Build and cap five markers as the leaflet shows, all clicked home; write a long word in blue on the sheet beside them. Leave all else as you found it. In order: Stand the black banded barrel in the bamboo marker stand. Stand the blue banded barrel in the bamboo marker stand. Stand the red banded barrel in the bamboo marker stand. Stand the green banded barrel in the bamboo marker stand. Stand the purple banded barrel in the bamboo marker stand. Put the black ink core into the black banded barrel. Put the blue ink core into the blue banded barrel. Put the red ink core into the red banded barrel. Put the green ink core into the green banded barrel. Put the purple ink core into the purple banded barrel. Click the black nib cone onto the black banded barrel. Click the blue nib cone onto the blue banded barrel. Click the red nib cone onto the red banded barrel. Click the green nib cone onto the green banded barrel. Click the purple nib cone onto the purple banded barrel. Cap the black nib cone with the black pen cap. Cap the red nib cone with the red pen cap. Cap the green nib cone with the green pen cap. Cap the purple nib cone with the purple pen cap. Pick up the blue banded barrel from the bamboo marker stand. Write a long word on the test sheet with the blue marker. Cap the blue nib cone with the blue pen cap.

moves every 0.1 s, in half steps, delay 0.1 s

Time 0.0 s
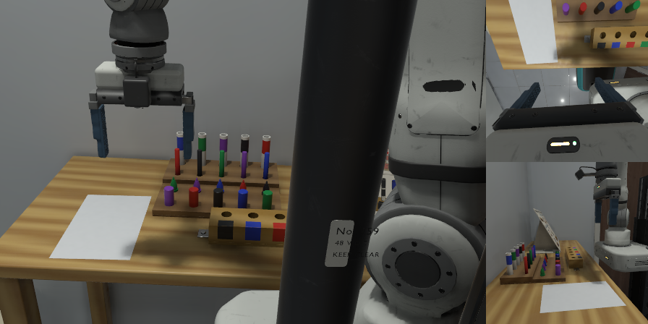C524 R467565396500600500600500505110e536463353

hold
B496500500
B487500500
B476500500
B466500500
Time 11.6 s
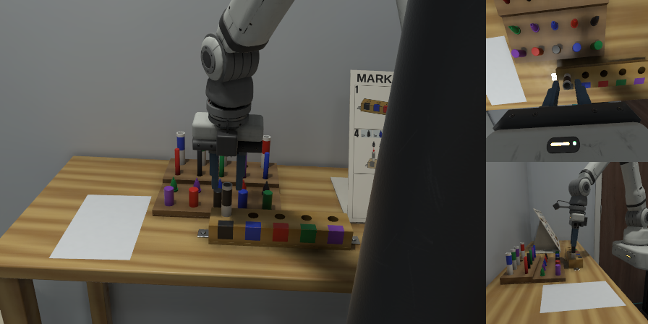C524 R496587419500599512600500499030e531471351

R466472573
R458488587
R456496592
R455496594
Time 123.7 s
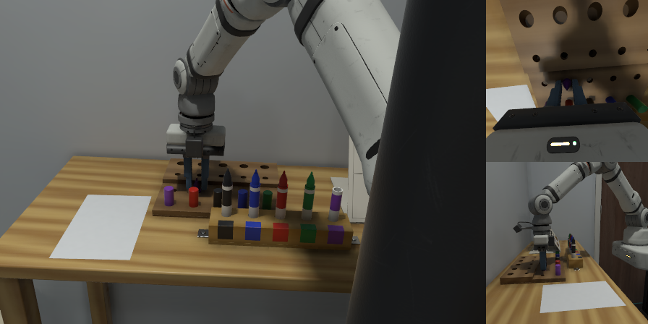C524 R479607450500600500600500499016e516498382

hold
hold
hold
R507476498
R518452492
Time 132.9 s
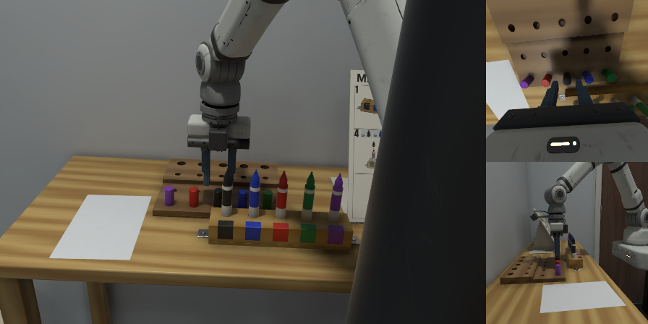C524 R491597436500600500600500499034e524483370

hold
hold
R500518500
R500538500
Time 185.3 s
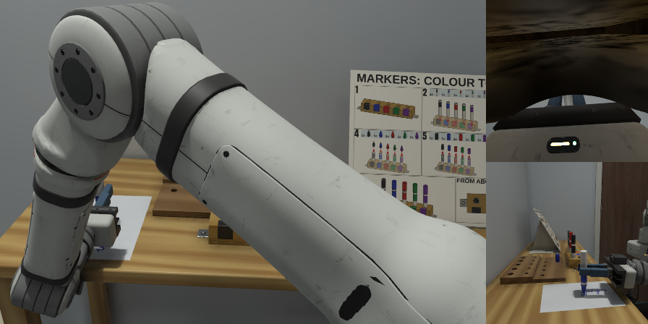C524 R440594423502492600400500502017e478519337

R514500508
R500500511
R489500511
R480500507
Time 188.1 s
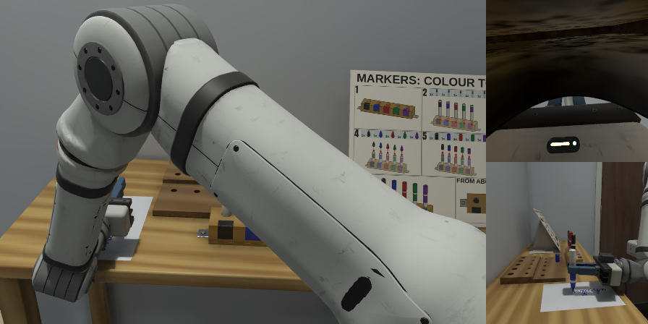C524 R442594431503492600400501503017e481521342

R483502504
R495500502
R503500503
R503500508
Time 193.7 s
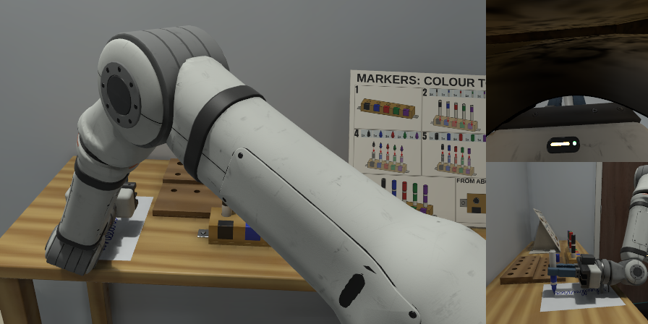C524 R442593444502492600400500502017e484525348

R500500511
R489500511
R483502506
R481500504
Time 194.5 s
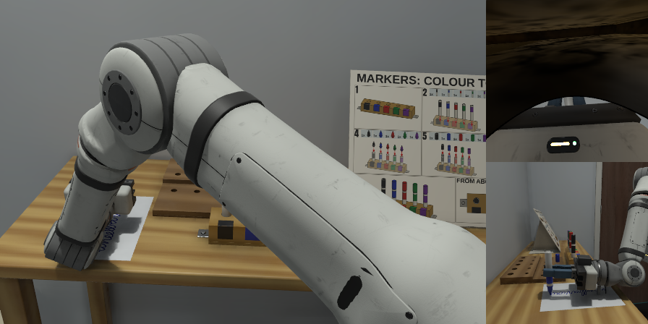C524 R440593447502492600400500502017e483527349

hold
R501484496499500497500
R500468489498500489500
R499472470498496471500
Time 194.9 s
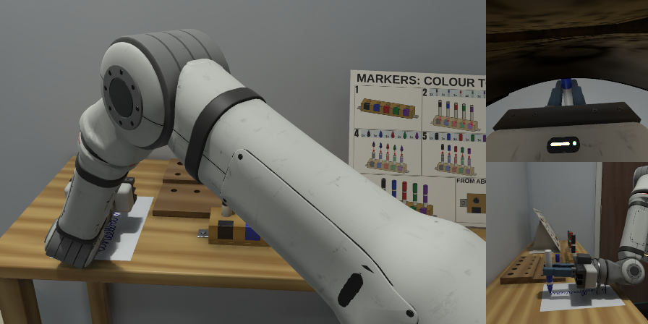C524 R440591446502493600400502502017e484526349

R499488452496494454500
R502496443495494445500
R507496443496492443500
R513496445498492444500
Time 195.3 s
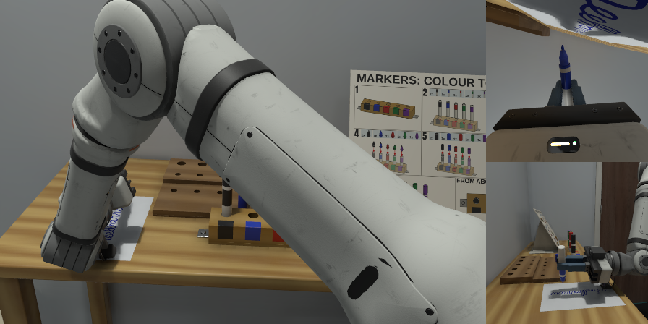C524 R441589436496496600407536498017e484517344

R520496448498494444500
R527494451498494444500
R536494456500494444500
R544496463500496444500
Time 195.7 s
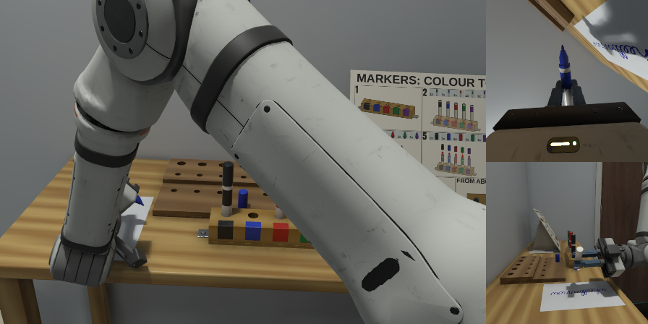C524 R446588425489500599431572493017e487508339

R548496469501496442500
R553494473501496442500
R558494477502498443500
R560494478502498443500
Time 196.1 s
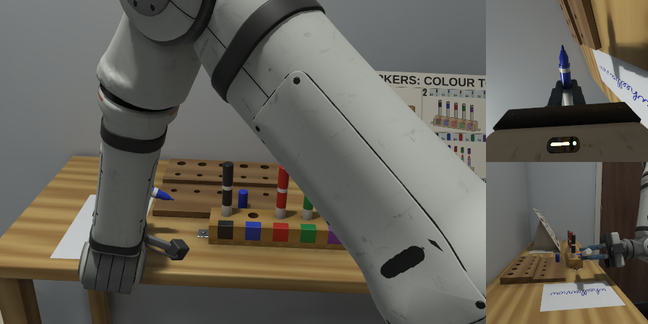C524 R458587417487505599473596492017e493499336

R560494478502498443500
R560494478501496442500
R559494480501496442500
R562494479502496443500
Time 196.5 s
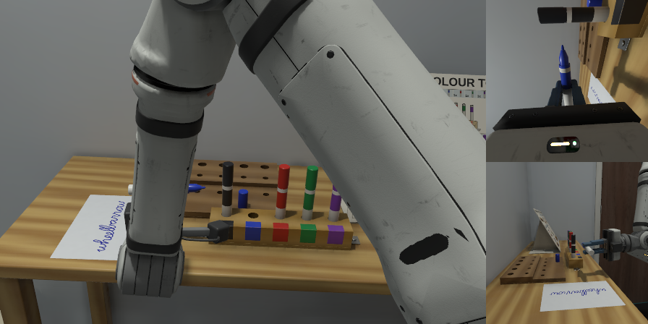C524 R469586413487508599511599493017e498494336

R560494478502496443500
R562496479502496445500
R562494479502496445500
R564494477501496442500
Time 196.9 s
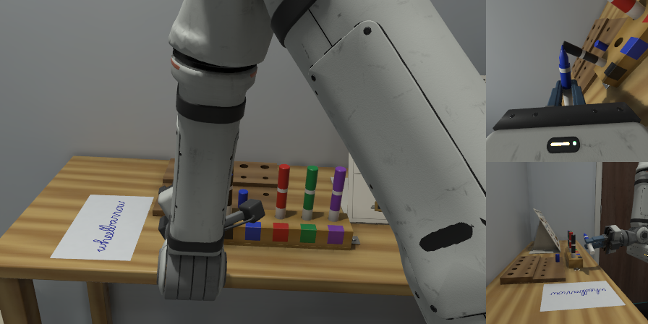C524 R483585408488512599551586496017e504489335

R564494479501496442500
R568494485501498442500
R568494496502500443500
R563496520504502444500
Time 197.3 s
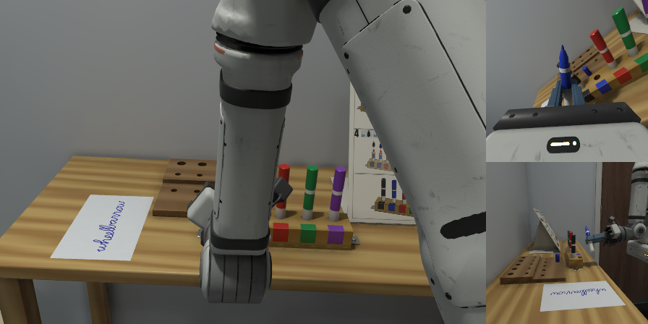C524 R497584405492515598583556498017e512484334

R556498545507502443500
R537500566509502443500
R520500572510500446500
R506508558509500459500
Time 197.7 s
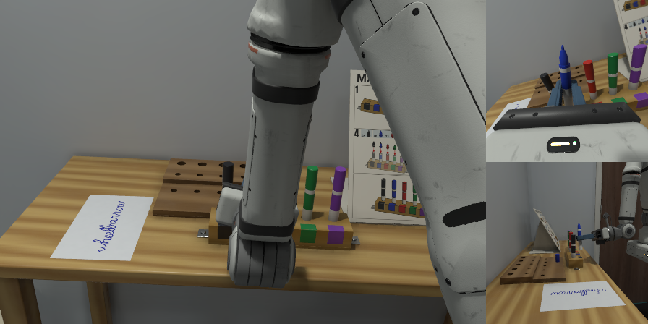C524 R507583415499512599598517499017e517485341

R503514537506500474500
R500514517503500486500
R499508504
hold
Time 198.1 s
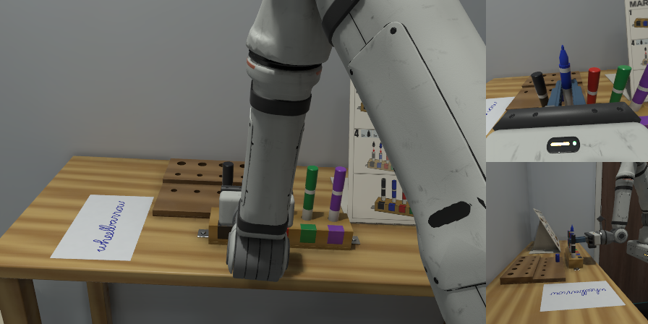C524 R508586422501508600600499499017e517491348

R500502500
hold
R500500500
hold
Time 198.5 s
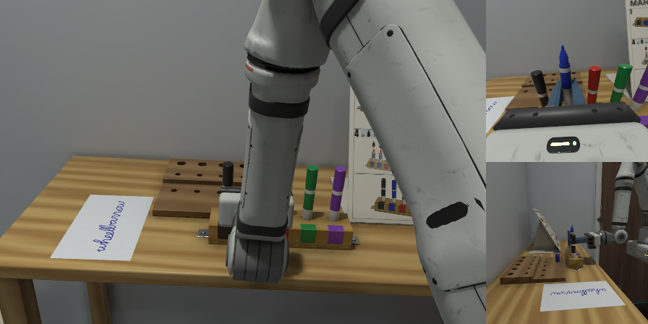C524 R508586422501508600600500499017e517491348

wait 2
R500502500
R498506499
R498510499
R500512500
R500510500
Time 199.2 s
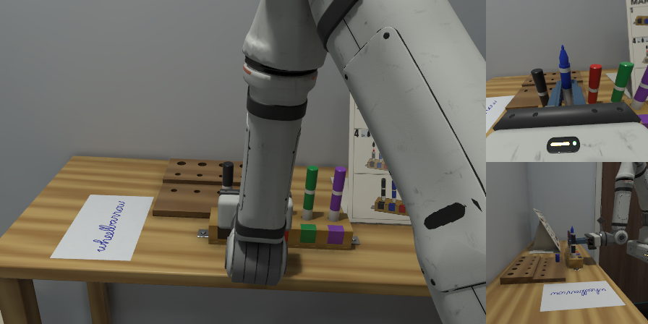C524 R507588422501508600600500499017e516492349

R500510500
R500510500
R500510500
R500508500
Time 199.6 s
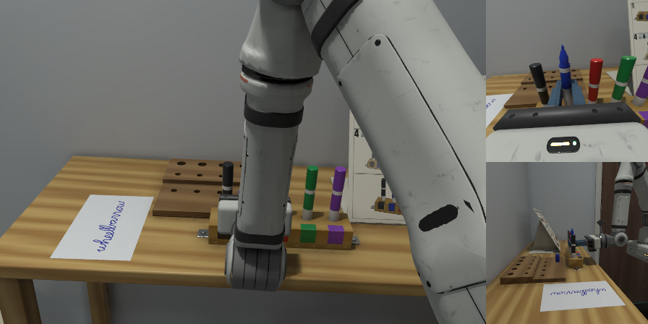C524 R507590422501508600600500499017e515495351

hold
hold
hold
R500514500
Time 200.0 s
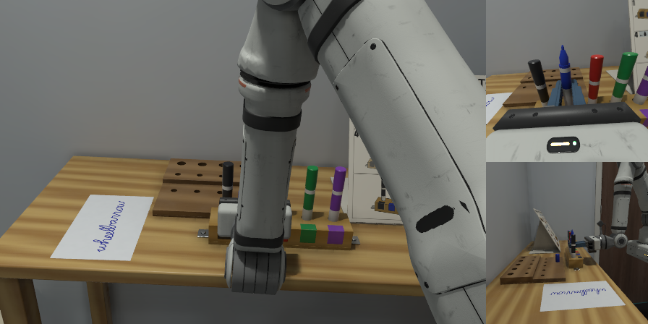C524 R507591422501508600600500499017e515495351

R501528498
R500534500
R500528500500500500513
R500516500
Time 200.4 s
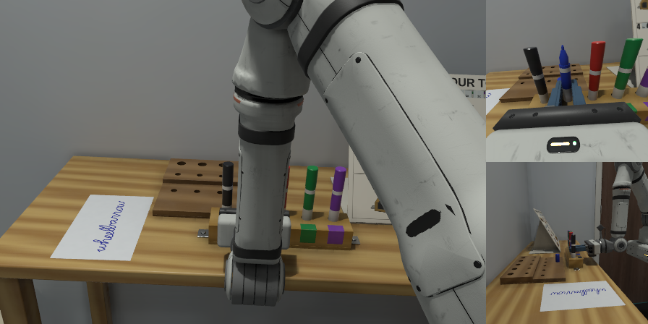C524 R507597422501508600600500499017e513500354

hold
hold
hold
hold
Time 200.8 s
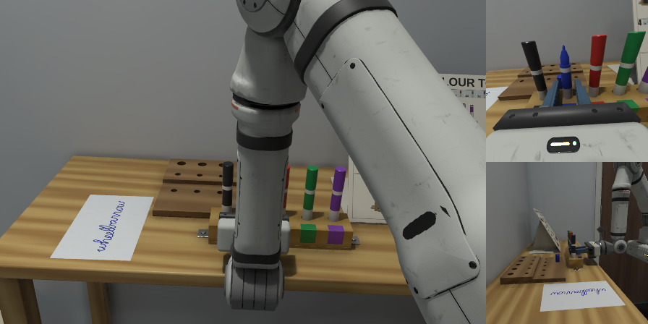C524 R507598422501508600600500499030e512502355

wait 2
R500492477
R499482457497498501500
R498466461488498508500
R499456476476496517500
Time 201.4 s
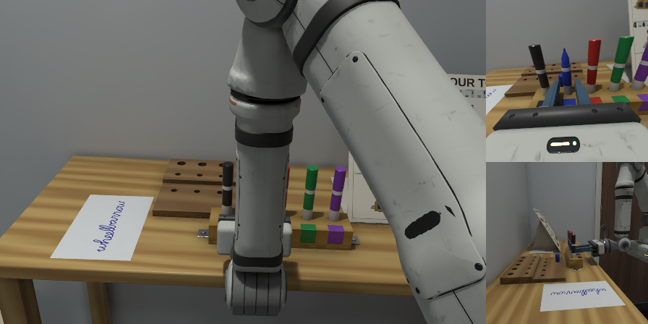C524 R507596417500510600600501500030e512499353

R499446487465494523500
R496436494460490527503
R494426500455488528500
R493426508452488525500
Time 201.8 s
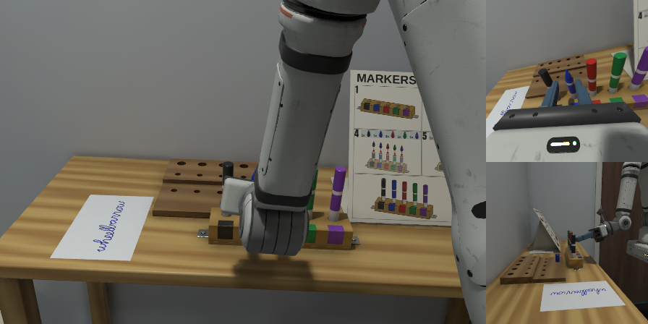C524 R506583414490534594598519503033e525479335

R488442532450488517500
R485466556447488510500
R485496567446488501500
R488520564446488495500
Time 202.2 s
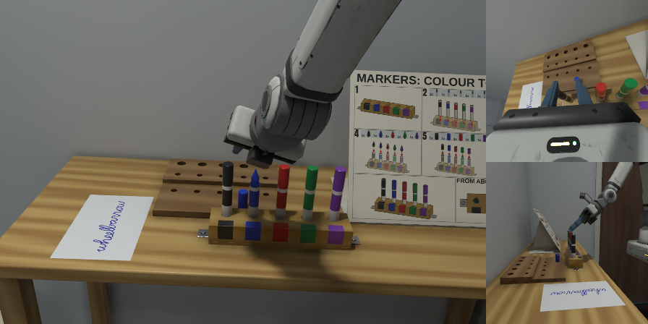C524 R503573425477567570595530502033e540468321

R489536556446490490500
R490544548447490486500
R495552535450492481500
R499556525450492479500
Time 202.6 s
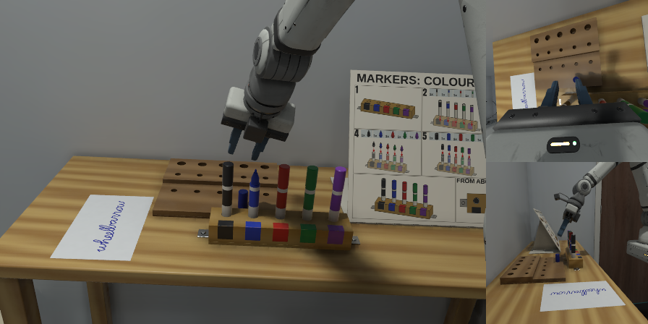C524 R502580435480589542597522499033e538475334

R501560513453492478500
R503558503455494478500
R503548497462496481500
R502538494475498486500
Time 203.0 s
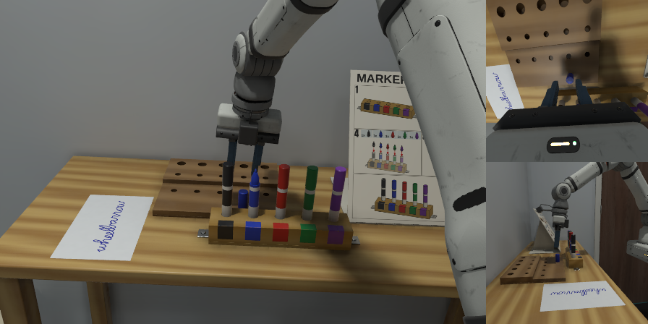C524 R502592437495600508600505499033e532489353

R502524494488498491500
R501512496
hold
R498502499
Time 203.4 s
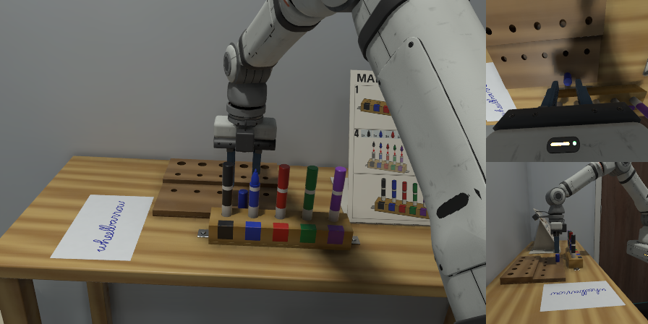C524 R503597437500600500600500499033e529496358

hold
hold
hold
R503520499
R503538499
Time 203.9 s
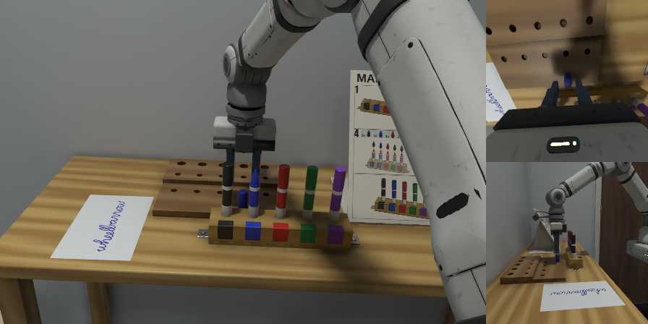C524 R502597437500600501600500499033e529497359

R502546501
R500538500
R501522498
R500506500
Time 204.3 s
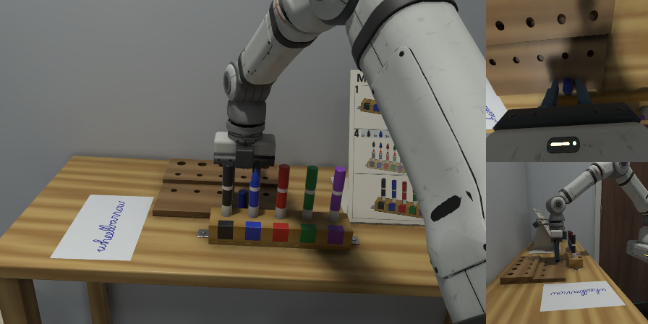C524 R503606437500600500600500499033e528500361

hold
R500500500500500500467
hold
hold
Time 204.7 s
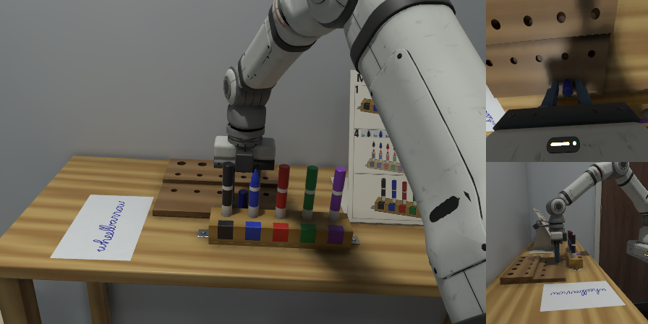C524 R503607437500600500600500499031e528500362

hold
hold
hold
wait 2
R500476500
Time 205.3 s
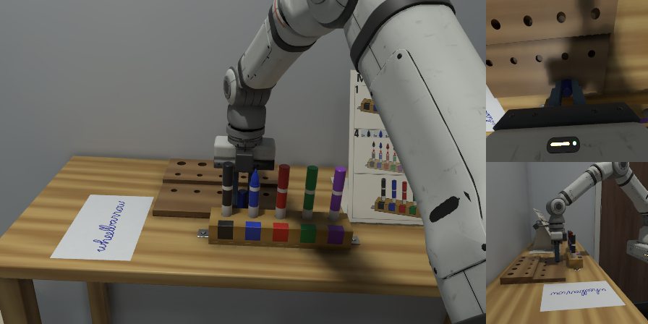C524 R503607437500600500600500499018e528500362

R500448500
R501420498
R502408494
R506404479
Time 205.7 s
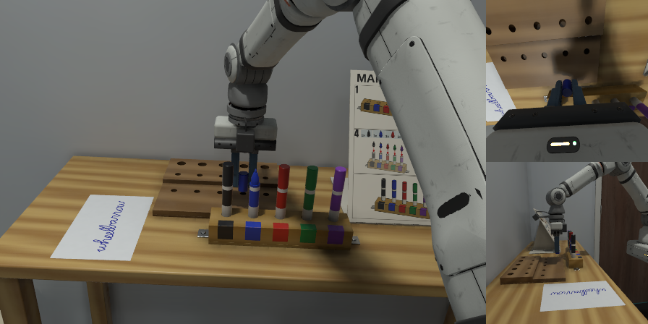C524 R503594436500600501600500499018e529496358

R511408461
R516420442
R518436430
R516464442
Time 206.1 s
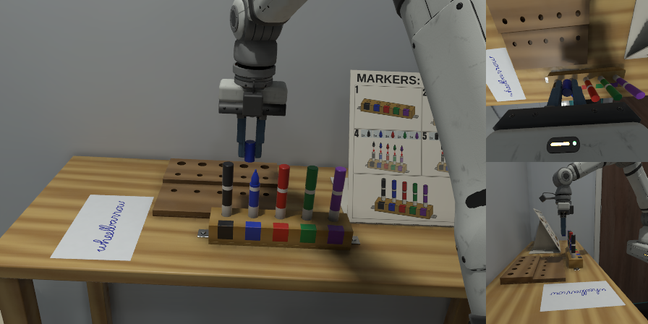C524 R506574425500600501600500499018e534481343

R511492461
R505508481
R501508492
hold
